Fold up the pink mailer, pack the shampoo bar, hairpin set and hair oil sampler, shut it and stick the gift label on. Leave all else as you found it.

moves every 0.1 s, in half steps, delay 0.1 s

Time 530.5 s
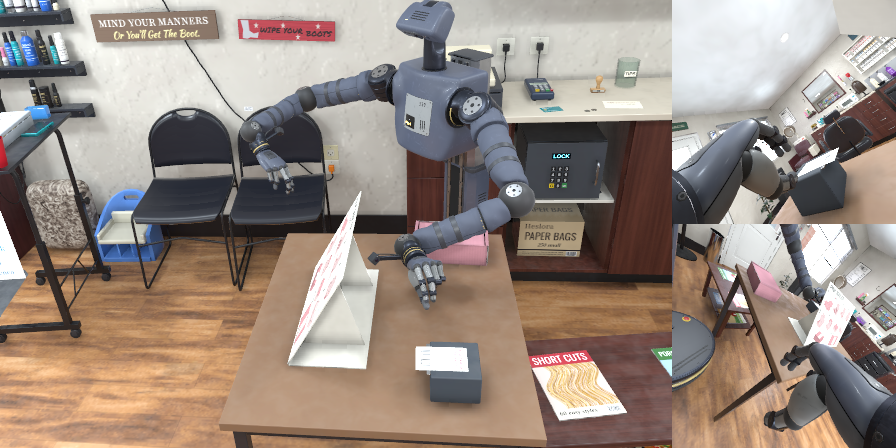C530 R439730719511598486563482424072t515503625i524590626m506591625r490540566l478539559e459682806 L540726544515553417490585552030t515476624i523431625m506430625r490460566l478461560e606694605

hold
L485524475
L472548449500502500500
L467554436
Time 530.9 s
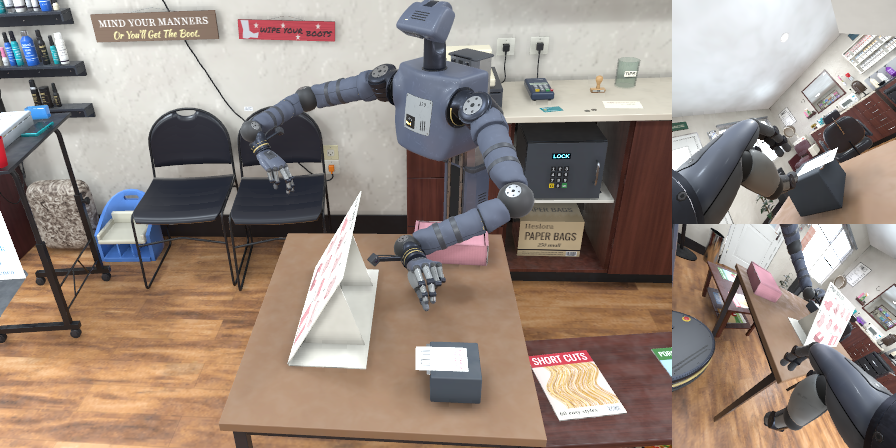C530 R439730719511598486563482424072t515503625i524590626m506591625r490540566l478539559e459682806 L538729540515553417490585552030t515476624i523431625m506430625r490460566l478461560e601697606

L470548434500502500500
L482536441
L492522451
L498508472
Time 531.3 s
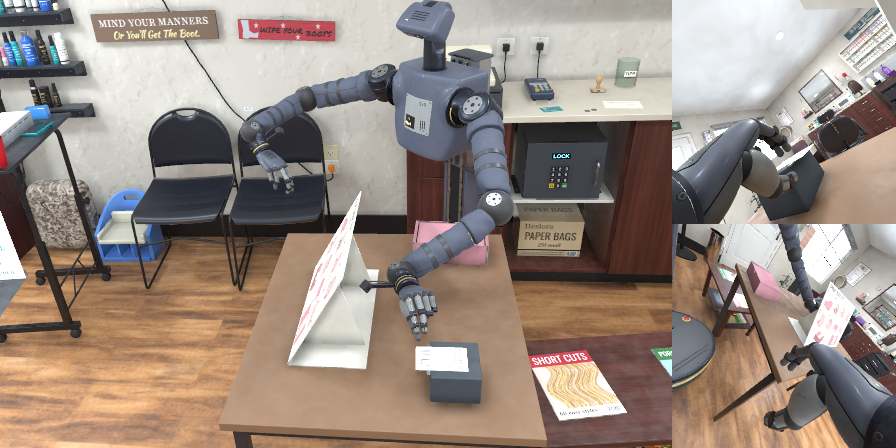C530 R438730719511598486563482424072t515503625i524590626m506591625r490540566l478539559e459682806 L533739527515553416491585552030t515476624i523431625m506430625r490460566l478461560e591701608

hold
L500500500
hold
L501500496
L500500478
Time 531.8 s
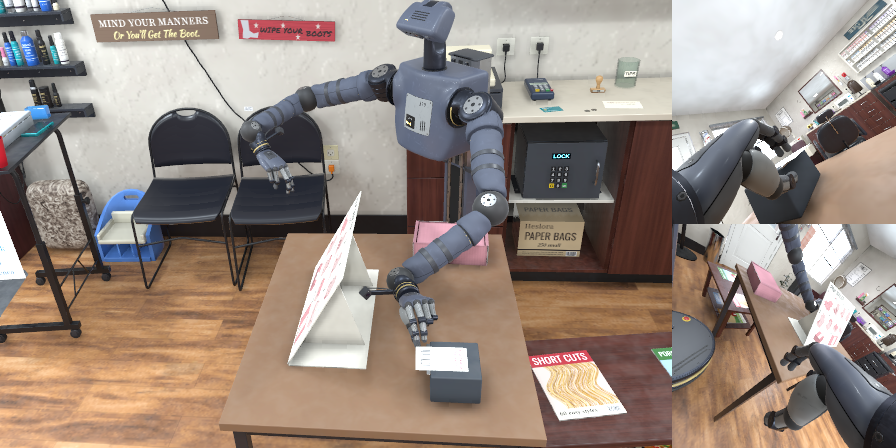C530 R439730719511598486563482424072t515503625i524590626m506591625r490540566l478539559e459682806 L532739524514553416491585552030t515476624i523431625m506430625r490460566l478461560e590701609

L501500464
L499500466
L498498474
L499500487
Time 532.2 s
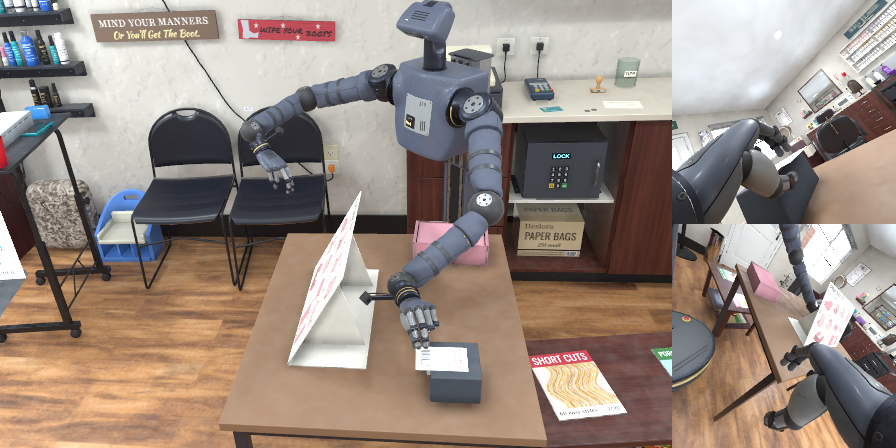C530 R439730719511598486563482424072t515503625i524590626m506591625r490540566l478539559e459682806 L532740518514553416491585552030t515476624i523431625m506430625r490460566l478461560e586701609

L499500497
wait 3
Lt500496500i500503500m500504500
Lm500505500
Lt500496500i500503500m500505500
